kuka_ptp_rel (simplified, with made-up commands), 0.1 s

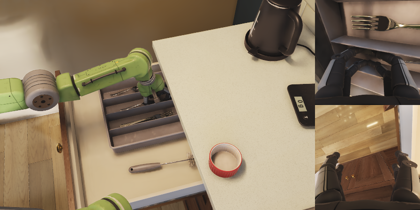R joints -10 30 63 15 126 140 47, 625 -97 902, 0 0 -100, 0 100 0, 126, tips 18 -74 147, 18 74 147, -18 74 147, -18 -74 147. L joints 23 43 24 30 24 -96 25, 685 484 796, 24 20 -95, -91 -31 -29, 17, tips 18 16 147, 18 -17 146, -18 -7 143, -18 7 143. Torso joints 603. Camera 740 -302 1786, -5 60 -80, 100 5 -2

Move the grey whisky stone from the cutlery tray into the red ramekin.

L: PTP_REL {A1 0.03, A2 -0.83, A3 1.00, A4 0.49, A5 0.39, A6 -0.87, A7 0.29}
L: GRIP(2.5)
